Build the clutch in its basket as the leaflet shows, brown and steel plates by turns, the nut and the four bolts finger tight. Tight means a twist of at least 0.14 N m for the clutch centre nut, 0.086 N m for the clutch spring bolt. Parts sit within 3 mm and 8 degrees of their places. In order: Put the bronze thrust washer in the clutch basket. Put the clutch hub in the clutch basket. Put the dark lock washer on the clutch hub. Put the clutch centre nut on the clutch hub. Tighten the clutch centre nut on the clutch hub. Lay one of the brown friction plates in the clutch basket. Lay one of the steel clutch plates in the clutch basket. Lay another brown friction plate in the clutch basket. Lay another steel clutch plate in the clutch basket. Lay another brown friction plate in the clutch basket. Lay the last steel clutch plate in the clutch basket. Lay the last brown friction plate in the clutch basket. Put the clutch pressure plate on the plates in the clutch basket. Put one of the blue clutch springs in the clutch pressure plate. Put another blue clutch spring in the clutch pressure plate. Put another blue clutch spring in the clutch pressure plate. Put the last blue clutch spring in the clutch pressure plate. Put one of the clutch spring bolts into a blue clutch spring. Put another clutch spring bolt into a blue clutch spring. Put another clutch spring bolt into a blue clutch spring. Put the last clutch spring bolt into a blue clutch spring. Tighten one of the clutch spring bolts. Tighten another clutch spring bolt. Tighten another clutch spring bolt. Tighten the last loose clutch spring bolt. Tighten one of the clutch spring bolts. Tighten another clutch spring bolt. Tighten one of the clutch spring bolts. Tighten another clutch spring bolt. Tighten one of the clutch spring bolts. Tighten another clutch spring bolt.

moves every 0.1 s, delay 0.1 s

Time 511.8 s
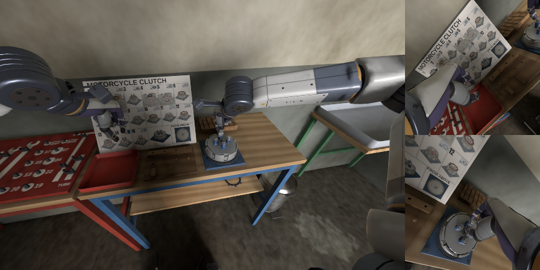C541 R516588359501600499480501598011t515528624i515565625m506544574r490540566l478539559e597522310 L437569331500600500492500400011t515472624i515434626m507457574r490460566l478461559e369532255

R506502509500465501500e522516491
R504505507500475501500
R503509505500486501500
R502510502500494500500
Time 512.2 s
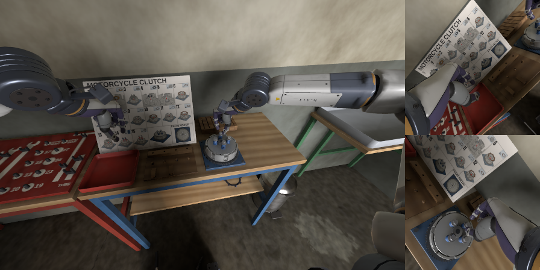C541 R519590362500600500440500580011t515528624i515565625m506544574r490540566l478539559e607528306 L437569331500600500492500400011t515472624i515434626m507457574r490460566l478461559e369532255

R500508500
R500506499
hold
R500501500
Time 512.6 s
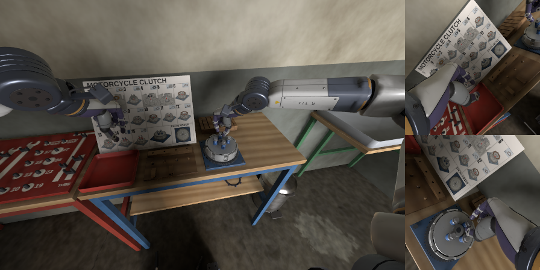C541 R519593362501600500437501578011t515528624i515565625m506544574r490540566l478539559e607530306 L437569331500600500492500400011t515472624i515434626m507457574r490460566l478461559e369532255

hold
hold
Rt499504500i500495500
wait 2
Rt500503500i500495500
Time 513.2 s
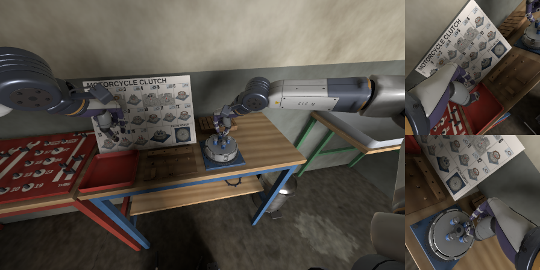C541 R519593362500600500437500578007t515531624i515562625m506544574r490540566l478539559e607531307 L437569331500600500492500400011t515472624i515434626m507457574r490460566l478461559e369532255

Rt500503500i500495500
Ri501495500
Rt501500500i500498499
Rt501506498i501493497m500500499r500500499l501500499
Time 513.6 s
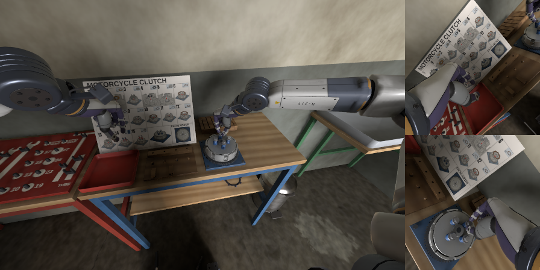C541 R519593362500600500437500578003t515533624i516558626m506544574r490540566l478539559e607530306 L437569331500600500492500400011t515472624i515434626m507457574r490460566l478461559e369532255

Rt501511496i502488495m501500497r500500497l501500497
Rt501514496i502486495
Rm500500497r500500497
Rm500500497r500500497l500500498
Rm500500497l501500498
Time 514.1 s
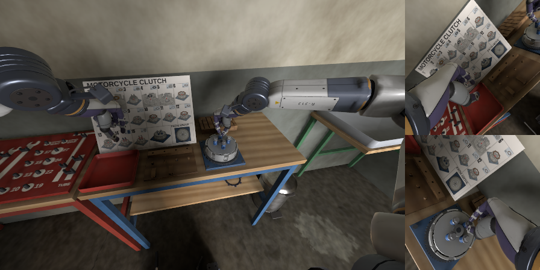C541 R519593362500600500437500578001t515535624i516557625m507544571r490540563l479539557e607530306 L437569331500600500492500400011t515472624i515434626m507457574r490460566l478461559e369532255

Rm500500497r500500497l501501498
Rm500500497r500500497l500501498
hold
R500500500500510500500m500500497r500501497l500500498
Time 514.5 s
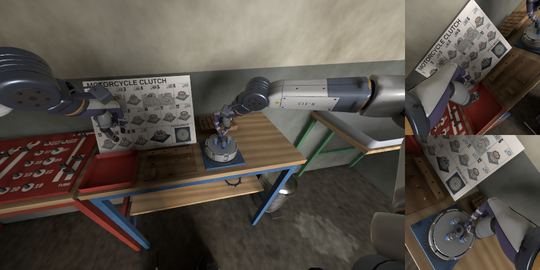C541 R519593362500600500437500578001t515535624i516557625m506544568r491540560l479540554e607530306 L437569331500600500492500400011t515472624i515434626m507457574r490460566l478461559e369532255

R500500500500524500500
R500501500500538500500m500500497l500501498
R500501500500547500500
R501501500500554500500t503512496m500501498r499501499
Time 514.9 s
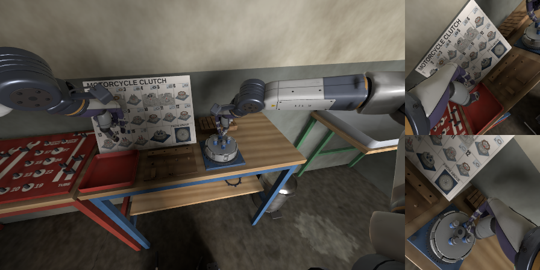C541 R519593362500600500472500596001t514535624i516556625m507544564r491541557l479541552e601526310 L437569331500600500492500400011t515472624i515434626m507457574r490460566l478461559e369532256

R501501499500558500500
R500501499500559499500
R500501499500560499500r500502499
R500501499499561499500e447498517
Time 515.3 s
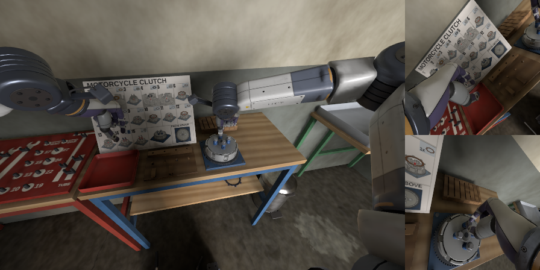C541 R519593362499600500552500585001t514534624i516556625m507545563r490542556l478541551e581522318 L437569331500600500492500400011t515472624i515434626m507457574r490460566l478461559e369532256

R499501499499559500500
R499501499499560500500e456503510
R499501499499559500500e458499506
R498501499499559500500
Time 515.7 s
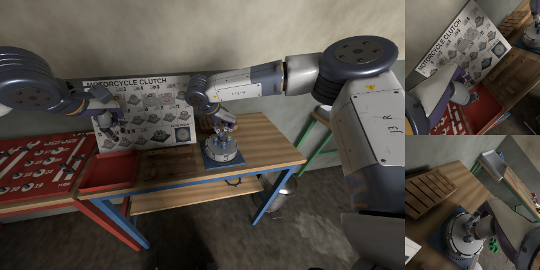C541 R519593362499600501597500526001t514534624i516556625m507545563r490543556l478541551e567523322 L437569331500600500492500400011t515472624i515434626m507457574r490460566l478461559e369532256

R498501499499560500500e476513507
R498501500499559501500
R498501500499560501500
R498501500499560501500
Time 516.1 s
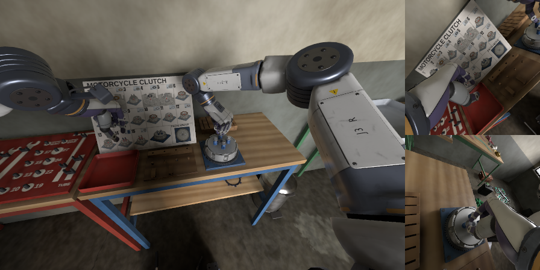C541 R519593362500600501583500444001t514535624i516556625m507545563r490543556l478541551e556527324 L437569331500600500492500400011t515472624i515434626m507457574r490460566l478461559e369532255

R498501501500559501500
R499501501500558501500
R499501501500559501500
R499501502500560501500
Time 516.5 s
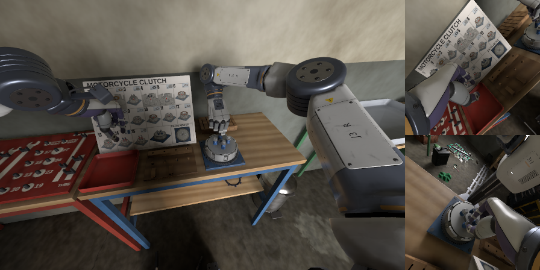C541 R519593362500600500501500400001t515535624i516556625m507545563r490543556l478541551e566533326 L437569331500600500492500400011t515472624i515434626m507457574r490460566l478461559e369532256

R499501502500559501500
R500501501500559501500e551488481
R500501501501559501500
R500500501500553501500
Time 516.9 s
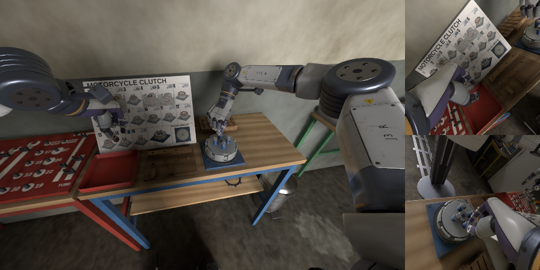C541 R518593362500600500425500434001t515534624i516556625m507545563r490543556l478541551e585528319 L437569331500600500492500400011t515472624i515434626m507457574r490460566l478461559e369532256

R501501501500543501500e538496480
R500500501500527501500t503514496i502489496e525503488
hold
R500500500500503500500
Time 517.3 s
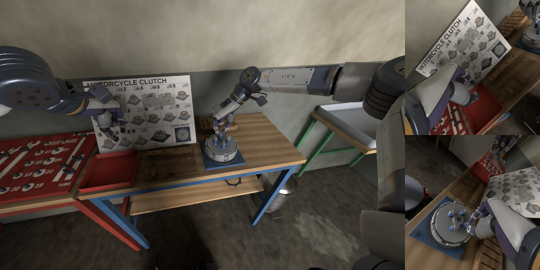C541 R518593362499600500402499480001t515534624i516556625m507545563r490543556l478541551e596528313 L437569331500600500492500400011t515472624i515434626m507457574r490460566l478461559e369532256

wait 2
Rt502510497i501492497
Rt500503499i500498499
Rt500499500i500501500
Rt500496500i500503500
Rt501496500i500504500
